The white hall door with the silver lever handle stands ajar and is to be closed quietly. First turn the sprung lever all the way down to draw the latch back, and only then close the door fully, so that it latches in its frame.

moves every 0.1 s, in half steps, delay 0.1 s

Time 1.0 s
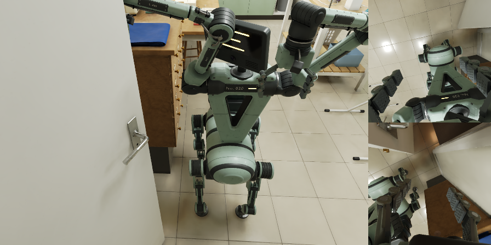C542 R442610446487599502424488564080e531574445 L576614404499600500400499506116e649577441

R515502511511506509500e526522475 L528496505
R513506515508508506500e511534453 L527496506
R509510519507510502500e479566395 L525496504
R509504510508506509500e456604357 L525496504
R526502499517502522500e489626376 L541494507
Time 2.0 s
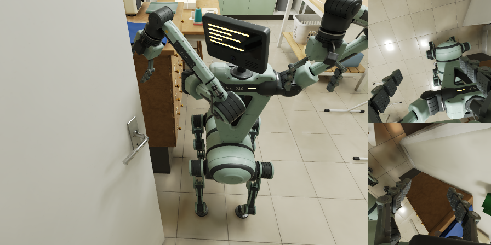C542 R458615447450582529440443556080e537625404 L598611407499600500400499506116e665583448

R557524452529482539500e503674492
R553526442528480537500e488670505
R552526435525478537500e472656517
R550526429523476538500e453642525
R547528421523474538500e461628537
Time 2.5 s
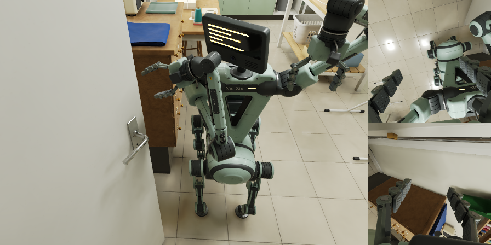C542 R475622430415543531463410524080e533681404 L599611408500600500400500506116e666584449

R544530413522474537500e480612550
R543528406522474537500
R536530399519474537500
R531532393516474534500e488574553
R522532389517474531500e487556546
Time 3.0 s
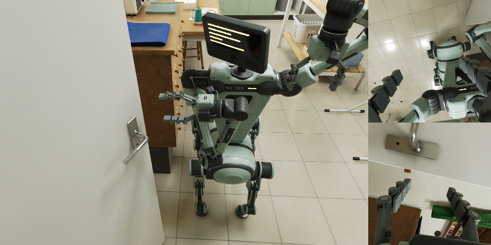C542 R487631403401504512496400499080e528708419 L599611408500600500400500506116e666584449

R513530385514476528500
R497532385510482520500
R478532391508490509500
R453530408504502496500
R435526432502512485500
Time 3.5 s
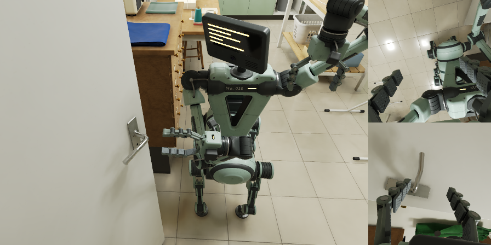C542 R486639376401488500512401489080e522713423 L599611408500600500400500506116e666584449

R434516465500516479500
R445508490497516479500
R459504502497514481500
R473502505498510486500
R487500503499506493500
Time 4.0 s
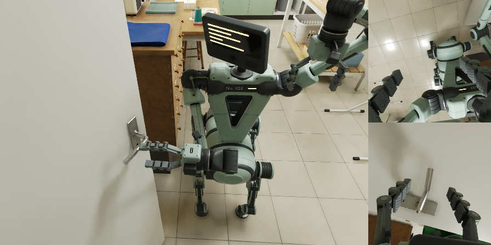C542 R471643370401507515492401490080e520704414 L599611408500600500400500506116e666584449

hold
hold
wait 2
R479502503500500500460
R459506505500500500460
R453506507500500500460
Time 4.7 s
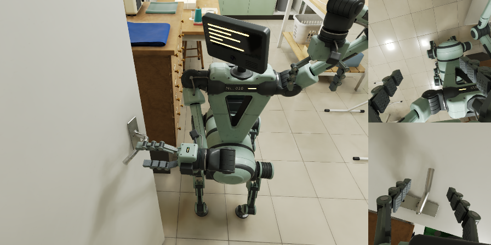C542 R469643370402507516491401490080e519704414 L599611408500600500400500506116e666584449

R456504507e501510507
R464502505500500500460
R479504503501500499460
R489502502503498500460
R496500501501498501460
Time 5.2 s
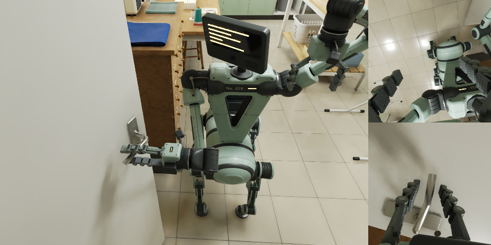C542 R458644371402508516490401489040e517706415 L599611408500600500400500506116e666584449

hold
hold
hold
hold
hold
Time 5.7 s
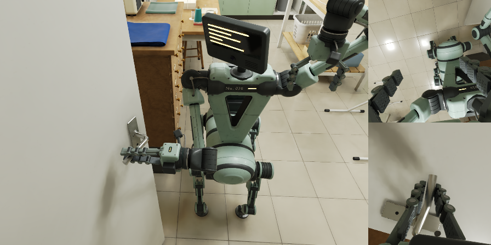C542 R458644372401507515491401489015e517706416 L599611408500600500400500506116e666584449

hold
hold
R500508500509500495500
R500516500519500488500
R501522501526500485500
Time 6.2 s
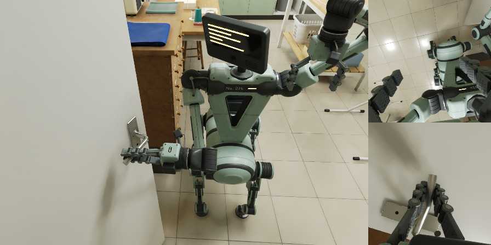C542 R458645372402508515490402486014e517706416 L599611408500600500400500506116e666584449

R503526503531500483500
R504526504531500483500
R504526507531500483500
R505526509532500482500
R505526509532502482500
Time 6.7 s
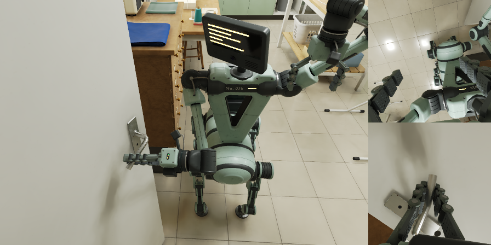C542 R458651373404518519476412460014e522705416 L599611408500600500400500506116e666584449

R506524510531502483500
R508522512531500483500
R508520512528500483500
R506516510523500487500
R505514509518500490500
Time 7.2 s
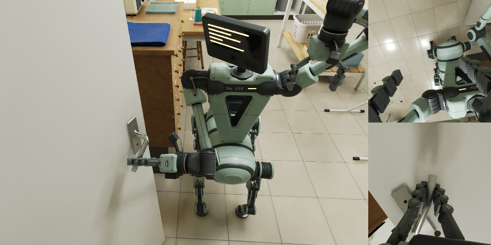C542 R460658376407526526463433436014e526704416 L599611408500600500400500506116e666584449

R506514510516502488500e500500500
R506516510515502490500
hold
hold
R492516521506500492500
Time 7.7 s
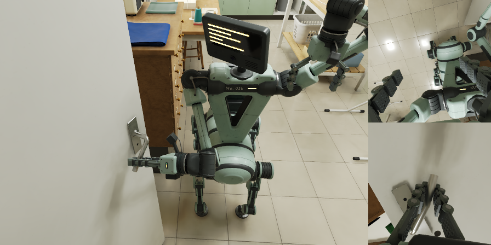C542 R460658376408527528462439431015e525704416 L599611408500600500400500506116e666584449

R476516530506496492500
R454516541507494493500
R442516546506492495500
R426516552506490495500
R416516556506488495500
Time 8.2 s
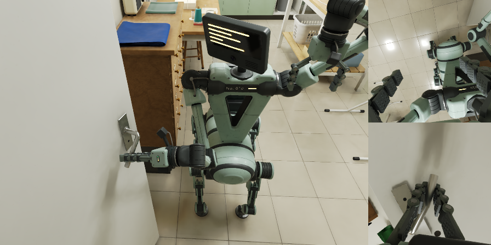C542 R451658381406527521466439428015e523708418 L599611408500600500400500506116e666584449

R407516555506486495500e458528522
R406518551506488495500e452524518
R406518548507488496500e454520517
R405518544507488496500e452516516
R405518541507490496500e448510514
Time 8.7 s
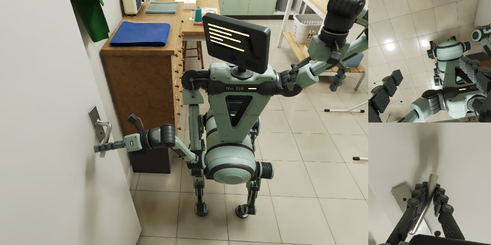C542 R423657393404528502481439423015e508715423 L599611408500600500400500506116e666584449

R410518537507490496500e450508513
R422518532507492496500e454506511
R432518528507494496500e458504510
R443518523507496496500e465504509
R452518521507498496500
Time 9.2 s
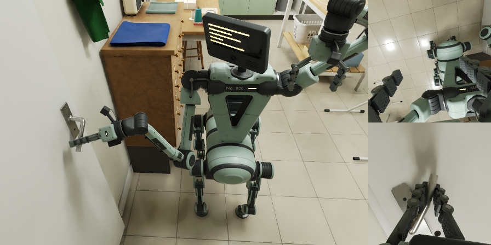C542 R403657398404528491490439421015e498715424 L599611408500600500400500506116e666584449

R463518519507500496500
R472518517507500499500
R478518517
R479518516507502496500
R481518517507502496500
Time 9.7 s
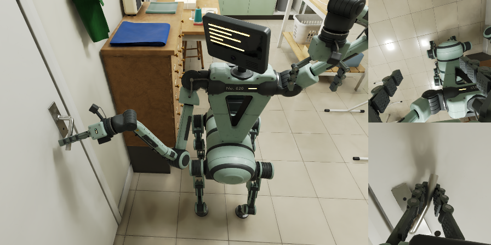C542 R395657400405527486494440420015e492714425 L599611408500600500400500506116e666584449

R482518516
R486518515507502496500
hold
hold
hold
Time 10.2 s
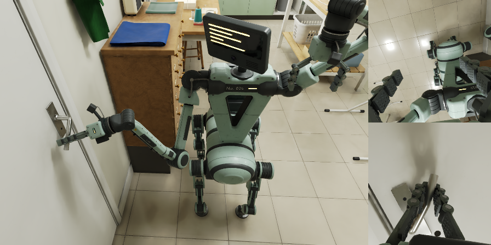C542 R393657400405527485495440420015e491714425 L600611408500600500400500506116e666584449

R485512510496502496500
R486506505485502498500
R487498498476504500500
R491488492469504501500
R491482490464502502500e506494492
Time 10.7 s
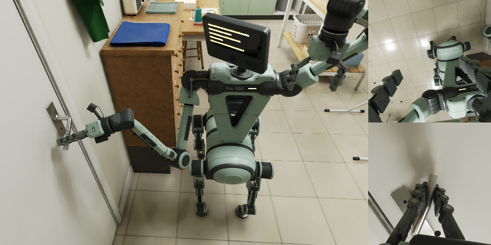C542 R393657399405526483494430429014e493713424 L599611408500600500400500506116e666584449

R492480491464500502500
R493480493464502502500
R496478493464502502500
R498476494466502504500
R499476496466500504500
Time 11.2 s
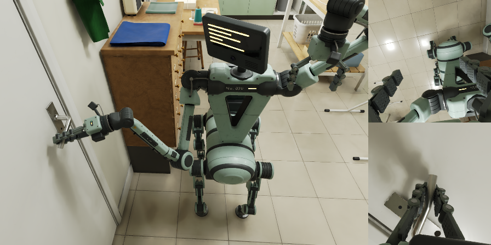C542 R392651396405518476494411455013e496711420 L599611408500600500400500506116e666584449

R499474499464500502500
R499474499464500502500
R500478500470500502500
R501484501477502501500
R507490502486502502500
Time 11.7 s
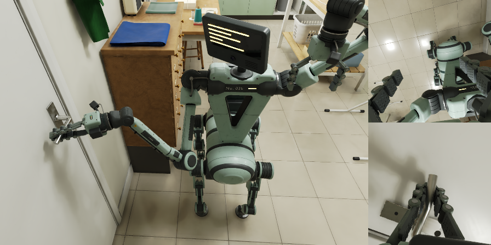C542 R391645395404509472496402482012e500708417 L599611408500600500400500506116e666584449

R514496501
R518498500496502501500
R524498500497502500500
R526498499
R526498499497500503500
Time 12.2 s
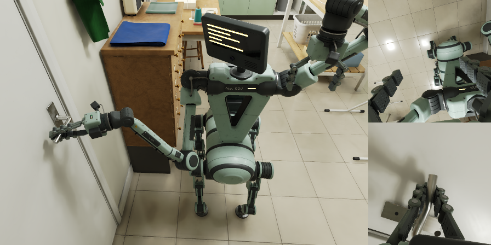C542 R392645395404508474495401485012e502707416 L598611408500600500400500506116e666584448

hold
hold
R513498499496494501540e498510510
R501496501496492501540e485510510
R497498503496496501540
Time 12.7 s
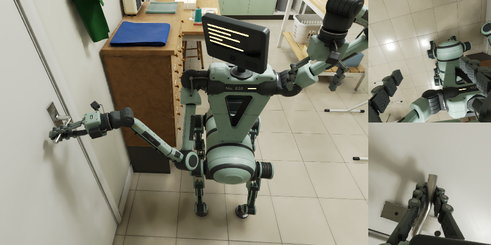C542 R392644395404508473496401485012e501708417 L599611408500600500400500506116e666584449

R497500503497498500540
R497500500500498500540
R499498501500500500540
R503498500499500501528
R510498499
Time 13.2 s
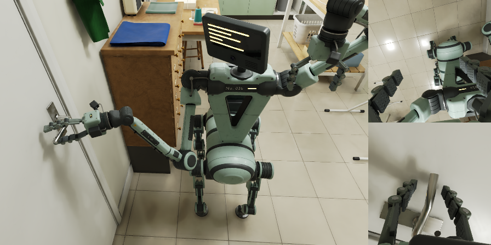C542 R391644395404507471497401486071e500708418 L599611408500600500400500506116e666584448

R523498499
R536498498
R554500498
R568498496
R570498494
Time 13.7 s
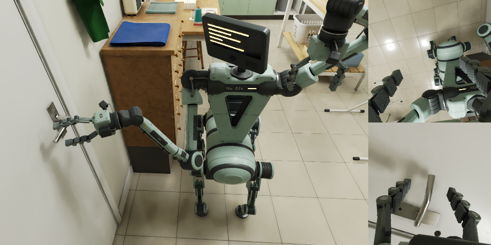C542 R401644395405507471497401487081e507709418 L599611408500600500400500506116e666584448

R564498497
R551500497e538506509
R537500497e512512513
R519500497e498508510
hold
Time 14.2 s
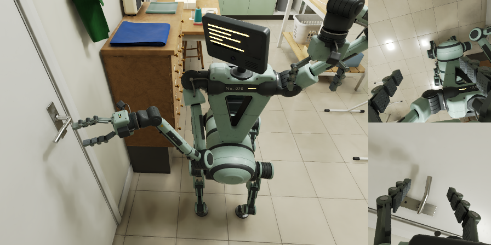C542 R416644394404507471497401486081e519711420 L599611408500600500400500506116e666584448

hold
hold
hold
hold
hold
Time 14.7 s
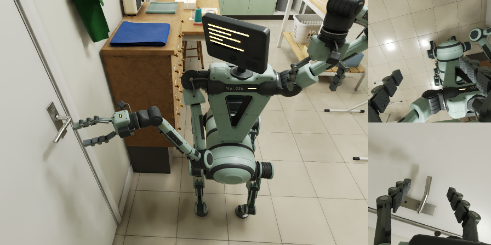C542 R416643394404507471497401486081e518711421 L599611408500600500400500506116e666584449

hold
hold
hold
hold
hold
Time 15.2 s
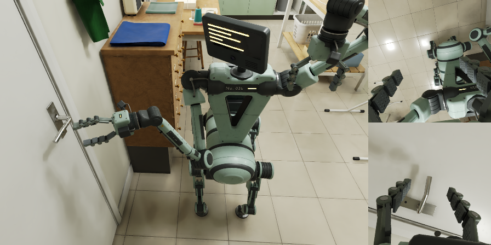C542 R416643394404507471497401486081e518711421 L599611408500600500400500506116e666584449

done
